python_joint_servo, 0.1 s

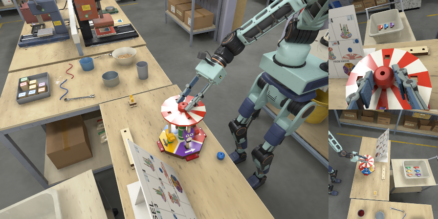R joints -52 39 -57 123 -48 -38 -119, 641 92 221, 77 20 -60, 25 -97 0, 40. Torso joints 430. Base. Camera 921 620 743, -25 -69 -68, -93 37 -3
arm.servo_j([-0.909, 0.673, -0.990, 2.150, -0.832, -0.669, -2.076])
arm.gripper.move(0.040)
torso.move(0.430)
base.move(0.000, 0.000, 0.000)

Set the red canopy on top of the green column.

arm.servo_j([-0.907, 0.678, -0.988, 2.151, -0.827, -0.674, -2.079])
arm.gripper.move(0.028)
